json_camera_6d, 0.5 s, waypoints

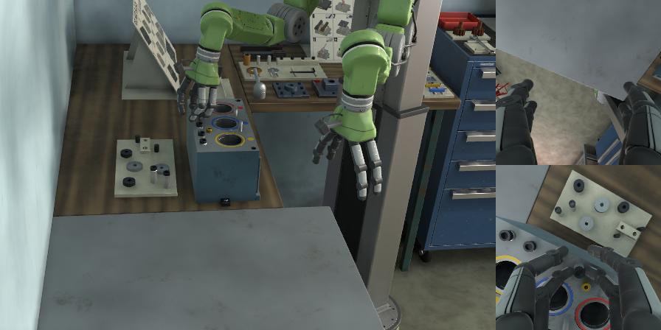R -144 -136 1866, -26 89 36, -59 -44 67, 26, tips 18 -21 147, 18 21 146, -18 16 148, -18 -14 147. L 196 16 1422, -6 86 51, -52 -46 72, 126, tips 18 74 147, 18 -74 147, -18 -74 147, -18 74 147. Base. Camera 1017, 6 -86 -51
{"right": {"position": [-0.144, -0.136, 1.866], "rotation": [-0.761, 0.041, -0.648, -0.594, -0.445, 0.670], "gripper": 0.026, "thumb": [0.018, -0.021, 0.147], "index": [0.018, 0.021, 0.146], "middle": [-0.018, 0.016, 0.148], "ring": [-0.018, -0.014, 0.147]}, "left": {"position": [0.196, 0.016, 1.422], "rotation": [-0.852, 0.224, -0.474, -0.521, -0.463, 0.717], "gripper": 0.126, "thumb": [0.018, 0.074, 0.147], "index": [0.018, -0.074, 0.147], "middle": [-0.018, -0.074, 0.147], "ring": [-0.018, 0.074, 0.147]}, "base": [0.000, 0.000, 0.000]}

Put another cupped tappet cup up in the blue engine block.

{"right": {"position": [-0.143, -0.132, 1.869], "rotation": [-0.761, 0.040, -0.648, -0.594, -0.445, 0.670], "gripper": 0.026, "thumb": [0.018, -0.020, 0.147], "index": [0.018, 0.022, 0.147], "middle": [-0.018, 0.006, 0.145], "ring": [-0.018, -0.006, 0.145]}, "left": {"position": [0.196, 0.016, 1.422], "rotation": [-0.852, 0.224, -0.474, -0.521, -0.463, 0.717], "gripper": 0.126, "thumb": [0.018, 0.074, 0.147], "index": [0.018, -0.074, 0.147], "middle": [-0.018, -0.074, 0.147], "ring": [-0.018, 0.074, 0.147]}, "base": [0.000, 0.000, 0.000]}
